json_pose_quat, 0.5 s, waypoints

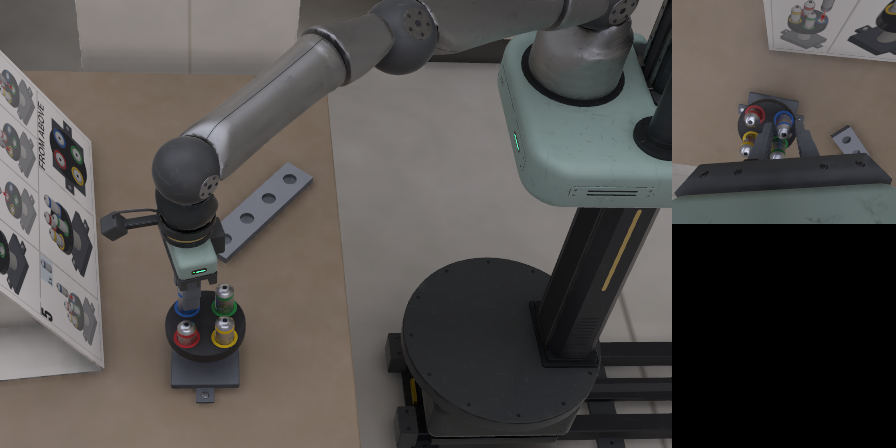R 639 428 114, 1 0 -100, 28 -96 0, 31. Camera 614 1301 1273, -11 -64 -76, -99 7 9
{"arm": {"position": [0.639, 0.428, 0.114], "rotation": [0.002, 0.990, 0.142, 0.003], "gripper": 0.031}}

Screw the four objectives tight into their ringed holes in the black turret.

{"arm": {"rotation": [-0.002, 0.993, -0.122, 0.001], "gripper": 0.016}}
